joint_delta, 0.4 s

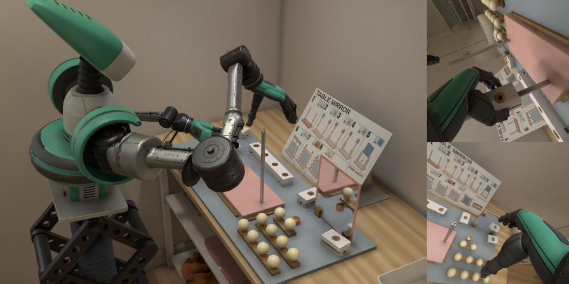R joints 107 59 -73 116 -107 96 -117, 483 -204 398, 0 0 -100, 99 -17 0, 96, tips 15 -12 123, 21 106 124, 4 106 125, -13 107 122, -28 104 102. L joints 10 51 -29 127 32 -26 -63, 497 116 163, 93 0 -38, 1 100 2, 43, tips 16 -17 124, 24 -75 125, 6 -74 125, -10 -42 56, -22 -42 51. Torso joints 265. Base. Camera -158 -1273 1026, 35 80 -49, 91 -41 -2

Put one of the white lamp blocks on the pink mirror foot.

R501500501499500501499500 L476467452407469595462485t501478496i499511498m500511497r500500500l501500500 B500500500
